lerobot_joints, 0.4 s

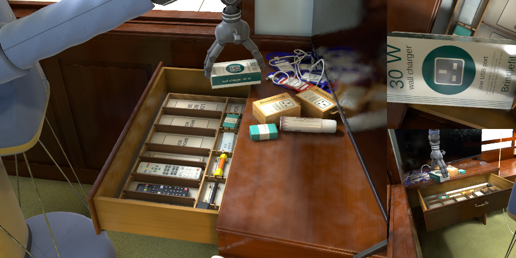R joints 114 8 -115 87 -70 23 -11, 808 88 934, 2 -1 -100, -100 0 -2, 152, tips 0 -96 174, 15 92 177, -15 92 177. Torso joints 594. Base. Camera 589 -1397 1823, 4 79 -61, 99 -9 -7
{"j1.pos": 113.5, "j2.pos": 7.5, "j3.pos": -114.8, "j4.pos": 87.4, "j5.pos": -69.7, "j6.pos": 22.9, "j7.pos": -11.1, "grip.pos": 100, "thumb_x.pos": 0.0, "thumb_y.pos": -95.8, "thumb_z.pos": 174.4, "index_x.pos": 15.2, "index_y.pos": 92.1, "index_z.pos": 177.1, "middle_x.pos": -15.2, "middle_y.pos": 92.2, "middle_z.pos": 176.8, "t1.pos": 593.5, "forward.pos": 0.0, "left.pos": 0.0, "turn_left.pos": 0.0}

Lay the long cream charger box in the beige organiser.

{"j1.pos": 112.2, "j2.pos": 3.9, "j3.pos": -110.2, "j4.pos": 92.8, "j5.pos": -70.6, "j6.pos": 20.3, "j7.pos": 7.7, "grip.pos": 99, "thumb_x.pos": 0.0, "thumb_y.pos": -86.5, "thumb_z.pos": 178.3, "index_x.pos": 15.2, "index_y.pos": 84.4, "index_z.pos": 180.1, "middle_x.pos": -15.2, "middle_y.pos": 86.5, "middle_z.pos": 179.1, "t1.pos": 593.5, "forward.pos": -0.2, "left.pos": 0.0, "turn_left.pos": 0.0}
